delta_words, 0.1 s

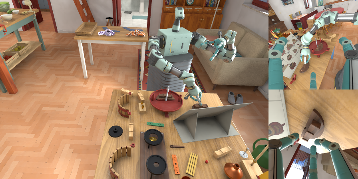R 534 863 1007, 53 85 3, -6 1 100, 34, tips 0 -51 147, 11 6 147, -11 6 147. L 605 537 1218, -79 32 -52, -61 -28 74, 142, tips 0 82 147, 71 -41 147, -71 -41 147. Base. Camera 940, 2 61 79, 100 -3 0

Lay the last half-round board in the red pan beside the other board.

R right 1 down 8 close 1t500500500i500500500m501499500 L right 0
